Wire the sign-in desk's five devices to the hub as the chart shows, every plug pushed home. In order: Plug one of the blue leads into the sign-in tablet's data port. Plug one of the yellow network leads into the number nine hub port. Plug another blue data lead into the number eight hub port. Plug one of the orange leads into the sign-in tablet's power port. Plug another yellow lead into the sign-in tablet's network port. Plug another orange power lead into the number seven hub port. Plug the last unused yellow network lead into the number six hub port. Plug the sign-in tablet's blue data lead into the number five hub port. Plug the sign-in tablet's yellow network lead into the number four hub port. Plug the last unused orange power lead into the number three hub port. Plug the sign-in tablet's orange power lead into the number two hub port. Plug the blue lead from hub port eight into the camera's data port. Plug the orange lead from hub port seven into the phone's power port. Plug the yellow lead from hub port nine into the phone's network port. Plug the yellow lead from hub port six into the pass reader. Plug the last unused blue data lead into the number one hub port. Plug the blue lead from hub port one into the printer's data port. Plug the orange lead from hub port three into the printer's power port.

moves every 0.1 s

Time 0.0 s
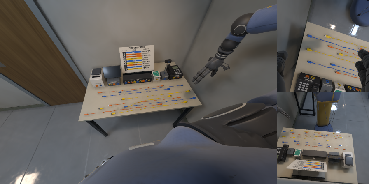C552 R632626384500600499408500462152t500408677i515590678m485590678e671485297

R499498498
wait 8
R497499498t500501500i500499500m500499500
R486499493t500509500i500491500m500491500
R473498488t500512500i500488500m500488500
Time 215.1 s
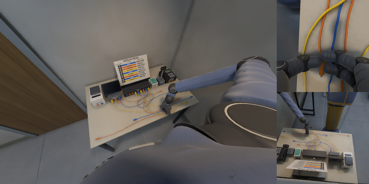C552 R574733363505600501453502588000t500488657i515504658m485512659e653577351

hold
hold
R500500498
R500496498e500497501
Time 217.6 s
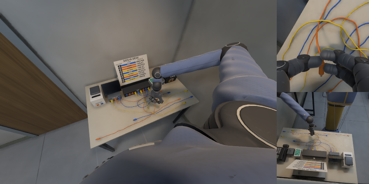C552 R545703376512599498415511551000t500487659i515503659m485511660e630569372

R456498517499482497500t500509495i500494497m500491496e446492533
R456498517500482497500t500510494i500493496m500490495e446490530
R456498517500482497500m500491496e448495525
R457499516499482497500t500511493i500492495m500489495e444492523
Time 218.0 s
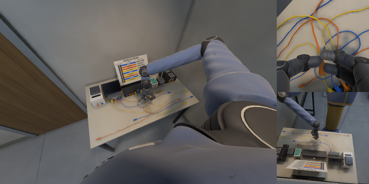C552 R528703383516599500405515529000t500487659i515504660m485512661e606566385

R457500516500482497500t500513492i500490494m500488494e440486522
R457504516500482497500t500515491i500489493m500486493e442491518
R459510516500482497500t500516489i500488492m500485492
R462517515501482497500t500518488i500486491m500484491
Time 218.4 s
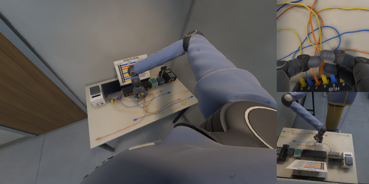C552 R508705392520598504402520499000t500487659i515503660m485511661e581563393

R468526512501482497500
R473533509501482498500m500484491
R479534509502483498500
R483531511502485498500e478526497
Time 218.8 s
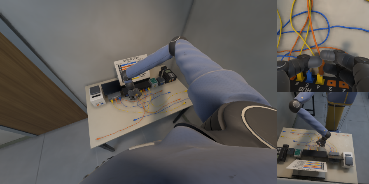C552 R497717397522597510406524476000t500487659i515503660m485511660e563571394

R486523513502490499500e485521497
R489516515501496500500e488513498
R492508515
R494503512
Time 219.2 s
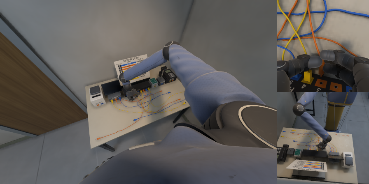C552 R491727404523596513410526465000t500487659i515503660m485511660e557577394

R497500506t500517489i500487492m500485492
Rt500514492i500490494m500488494
R500498498501499500500t500510494i500493496m500490496
Ri500494496m500491496
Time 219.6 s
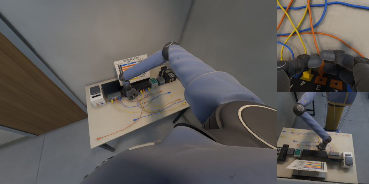C552 R490727406522596514410526465000t500487659i515503660m485511661e556577394

Rt500510494
R500499499
hold
R500498500
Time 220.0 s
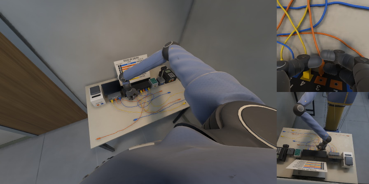C552 R490727406522596514410526464000t500487660i515503660m485511661e556578394

R499498502499499500500
R498498504
R497498504
R497498503
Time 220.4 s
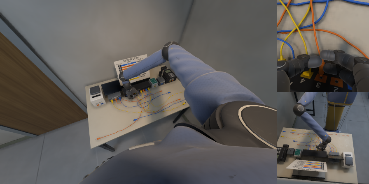C552 R490727408522597513411526463000t500487660i515503660m485511661e556577394

R498498502
R499499502
R498499502
R498498502i500493496
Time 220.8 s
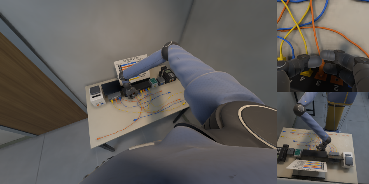C552 R489727409522597514411526463000t500487660i515503660m485511661e555577394

R499498501t500512492i500491494m500489494
Rt500514491i500490493m500488493
Rt500515490i500489492m500486492
Rt500517488i500487491m500484491
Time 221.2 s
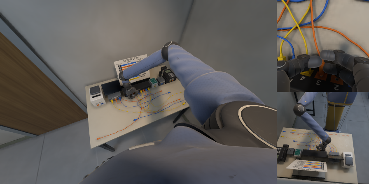C552 R489727409522597514411526463000t500487659i515503660m485511661e555577394

R498498501t500519487i500486491m500483491
R498498503
R497498505
R496498507
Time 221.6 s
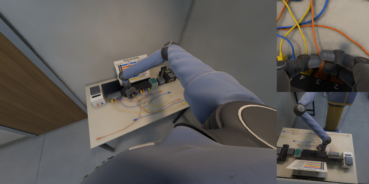C552 R489727410522597513411526463000t500487660i515503660m485511661e555578394

R496498508
R495498509
R496498507
hold
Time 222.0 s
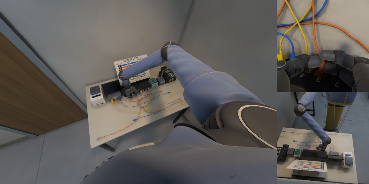C552 R488727412522597513411526463000t500487660i515503660m485511661e554578394

R498498503
R499498499
R500498498
hold
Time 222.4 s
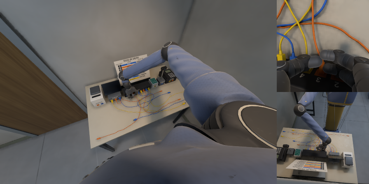C552 R488727411522597514411526463000t500487660i515503660m485511661e555578394

hold
Rt500518487i500487491m500484491
R500498498t500510492i500496495m500492494
Rt500497498i500511499m500504498
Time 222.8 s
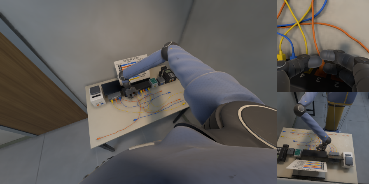C552 R489727411522597514411526463000t500487659i515504660m485511660e555578394

Rt500490501i500518500m500510499
Rt500489501i500518501m500511500
Rt500492500i500511501
Rt500497499i500504500m500503500
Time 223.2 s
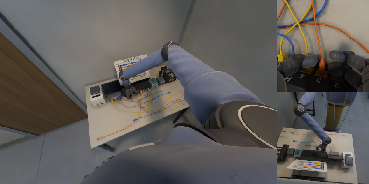C552 R489727411522597514411526463023t500476659i515522660m485522660e555578394

Rt500500499
Rm500499500
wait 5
R500497499
R500494499e499495501
R501489498
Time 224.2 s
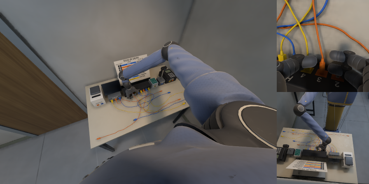C552 R489726411522597514411526463022t500477659i515522660m485521660e555577394

R501484495
R503479490
R506475483
R507475480
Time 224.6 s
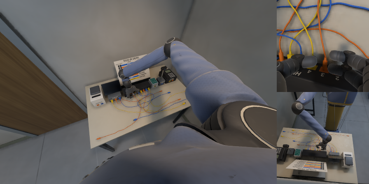C553 R490718407522597514411526463022t500477659i515522660m485521660e559571394

R505484487
hold
hold
hold
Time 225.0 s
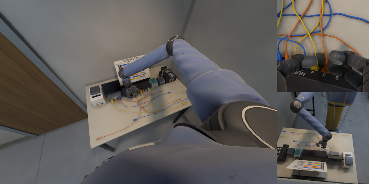C552 R492714404522597514411526463022t500477659i515522660m485521660e561570395

hold
R511493496500502500500t500498500i500502500m500502500
R523487494500504501500
R531485495500509502500e534490498
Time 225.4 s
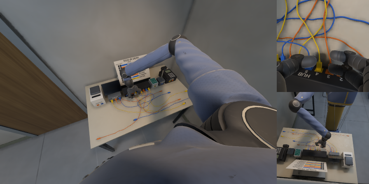C553 R495713403522597513410526465024t500476659i515523660m485522660e567568394

R534485497499515502500
R534487499499518502500
R535489501499518503500
R535491504499517503500
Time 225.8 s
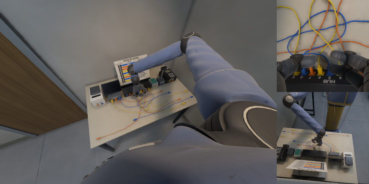C552 R509708402521597508403522486026t500475659i515524660m485523660e584565392

R535493507500518503500e539496490
R535495509500518502500
R535496510500518502500
R535498512500518503500
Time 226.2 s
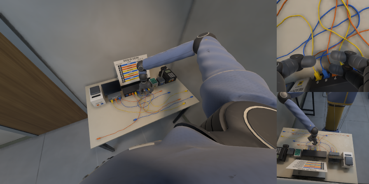C552 R527705406518598502403517516026t500475659i515524660m485523660e601563387

R535499513501517503500
R534499513501517503500e532500486
R534500513501517502500e528499487
R534500514502518502500e528500486
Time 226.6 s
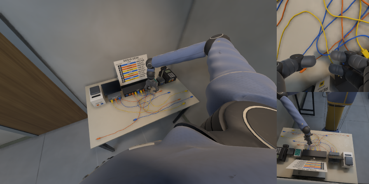C552 R542706413514599499410513541026t500475659i515524660m485523660e615563381

R533501514502518503500e528501485
R533503514502517503500
R532506516502517502500
R530509516502518502500
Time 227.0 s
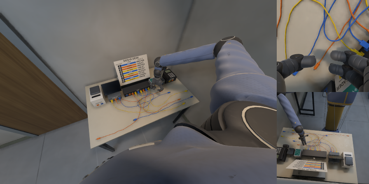C552 R556708420509600498423509564026t500475659i515524660m485523660e626564375

R529512517503518502500
R526515517503517502500
R523517516503516501500e504509496
R518516515503515501500
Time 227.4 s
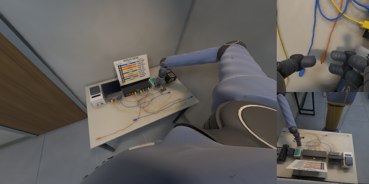C552 R568715428507600499443505582026t500475659i515524660m485523660e631567372

R514514512502512501500
R508508505502507501500
hold
hold
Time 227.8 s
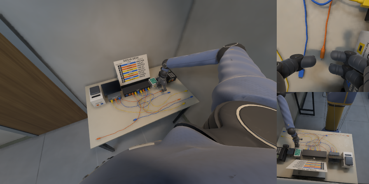C553 R571719431505600500453502588026t500475659i515524660m485523660e632570370

hold
R500498499
R499504498
R496514495
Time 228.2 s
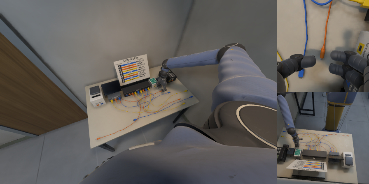C552 R571720431505600501453502588026t500475659i515524660m485523660e632570371

R495520494
R495520495
R497518496
R499515497e490509505
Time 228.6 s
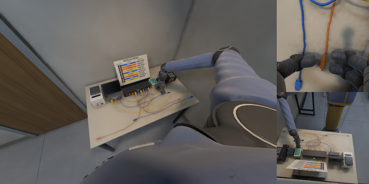C552 R570730429506600500453502588026t500475659i515524660m485523660e628575372

R499511498500499500500
R499507499
R500503499
hold
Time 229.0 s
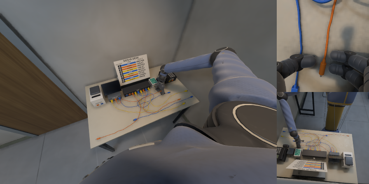C552 R570733430505600500452502588026t500475658i515523659m485523660e627576373

Ri500501502
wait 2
Rt500505501i500497502m500496501
Rt500505500
Rt500505500i500496501m500495500
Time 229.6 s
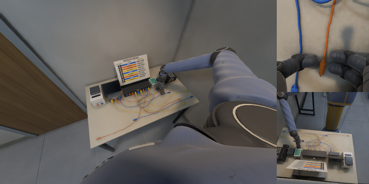C552 R570733430505600500452502588020t500478659i515521659m485521660e627576373

R501502497t500503500i500496501m500495500
Rt500503500i500496501m500495500
Rt500503500m500495500
Rt500503500i500497501m500495500
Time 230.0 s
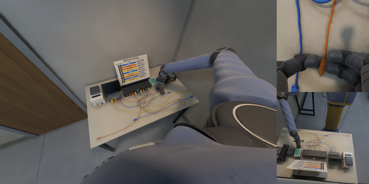C552 R570733430505600501452502588011t500482658i515517659m485515660e627576373

Rt500503500i500497501m500495500
Rt500503500i500497501m500495500
Rt500498500i500497501m500501500
Ri500497501m500501500
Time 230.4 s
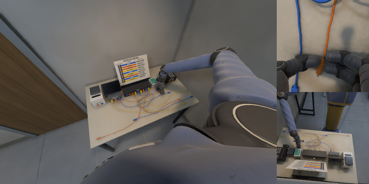C552 R570733430505600501452502588006t500484658i515514659m485511660e627576373

Ri500497501
Ri500497501
Ri500497502
Rt500500501i500497502
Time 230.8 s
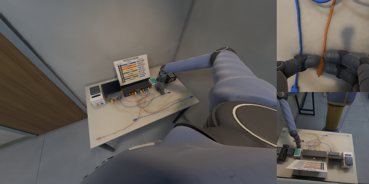C552 R570733430505600500452502588007t500482658i515510659m485512660e627576373

Ri500497502
Ri500497501
R501501497500500499500i500496501
hold
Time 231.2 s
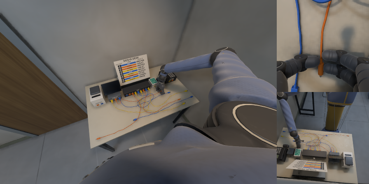C552 R570733430505600500452502588005t500482658i515507659m485512660e627576373

Ri500496501
Rt500504499i500499500m500498499
Rt500510495i500495497m500492496
Rt500516491i500490494m500487493
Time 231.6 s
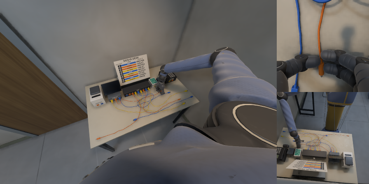C552 R570733430505600500452502588001t500485658i515505658m485512660e626577373

Rt500517490i500488493m500486492
Rm500486493
R500500498
Ri500489494m500486493
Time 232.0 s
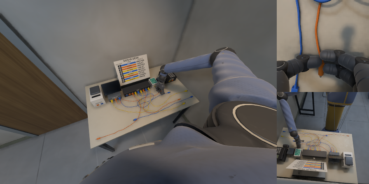C552 R570733430506600500452502588000t500487657i515503658m485511659e626577373

Rt500516490
hold
hold
hold
hold
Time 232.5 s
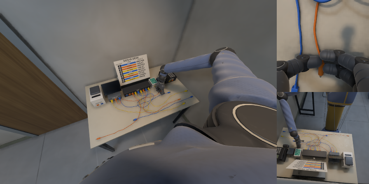C552 R570733430506600500452502588000t500487657i515503658m485511659e626577373

hold
R500501498
R500499498
R500494498
R500488498
R500481498t500513492i500490495m500487494
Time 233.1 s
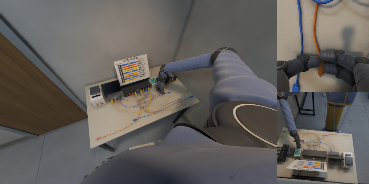C553 R570731429506600500452502588000t500487658i515503658m485511659e627576372

R500476498t500510494i500493497m500490496
R498472499t500507496i500495498m500492497
R499477499t500508496
R499489499t500509495i500494497m500491496
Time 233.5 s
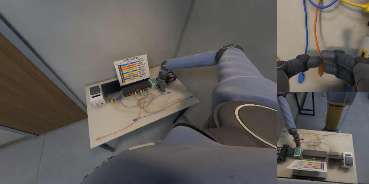C552 R570721429506600501452502588000t500486659i515503659m485511660e631571371

hold
Rm500492496
hold
hold
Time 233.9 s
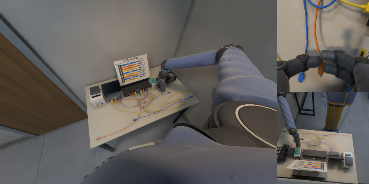C553 R570721429506600500452503588000t500486659i515503660m485511660e631571371

R494490496500496499500
R487480494499491499500e495489505
R479472491498487499500
R473468488498484498500t500509495
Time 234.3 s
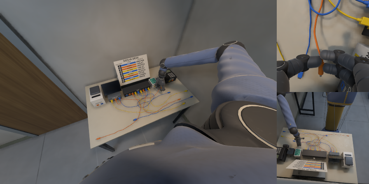C552 R566716428506600500444503583000t500486659i515503660m485511660e630567372

R467471485498483497500t500510494m500490495
R462475484497482497500t500512493i500492495m500489495
R458482483497482497500t500514492i500490494m500487494e471492518
R456487482498482497500t500516491i500489493m500486493
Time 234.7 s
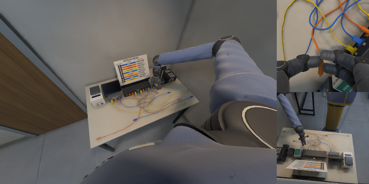C552 R549704421510599499423508563000t500486659i515503660m485510660e622562378

R456493481498482497500t500516490m500486492
R456496481498482497500t500514491m500487493
R455498481499482497500t500511494i500492496m500490495e459501518
R455499480499481497500t500509495i500494497m500491496
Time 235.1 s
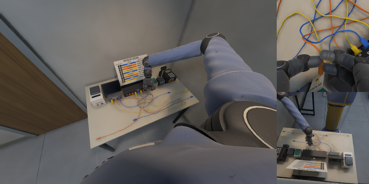C552 R533702414514599500410513542000t500487659i515503660m485510661e606562385

R455499480499481497500
R455499480499482497500
R455500480499482497500t500510494i500493496e453503513
R456503480500482497500e453504511
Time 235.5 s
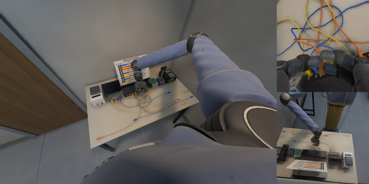C552 R514703406518598504403517515000t500486660i515503660m485510661e587563392

R457508481501482497500m500490495e452507509
R459514482501482497500
R464523484501482497500
R471531487501482497500t500512492i500492494m500489494
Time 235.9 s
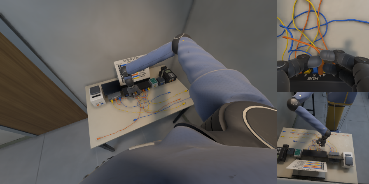C552 R496708399521597510403522488000t500486660i515503660m485510661e566568395

R477535491501483498500t500514491i500490493m500487493
R481534496501484498500t500516490i500489493m500486492e472519498
R484527504501489499500t500517488i500488492m500485491
R485519510501494500500t500519487i500486491m500484490
